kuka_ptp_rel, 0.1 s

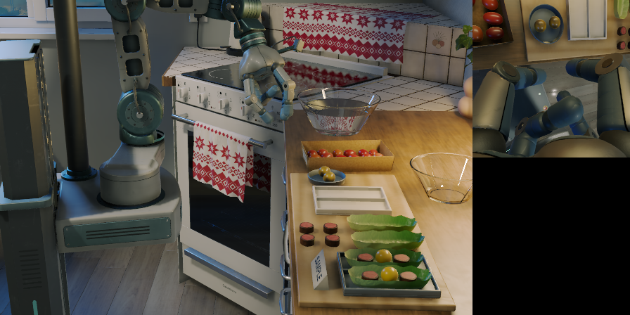R joints -76 82 -12 114 46 53 101, 392 -39 151, 21 -46 -86, -88 -48 4, 28, tips 0 -22 158, 39 0 158, 0 25 158, 23 0 98. Torso joints 529. Base. Camera 14 -1456 566, 19 92 -33, 98 -20 0

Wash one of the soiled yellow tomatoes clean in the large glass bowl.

PTP_REL {A1 1.75, A2 -0.22, A3 0.56, A4 -1.58, A5 -4.36, A6 3.24, A7 0.13}
GRIP(27.4)
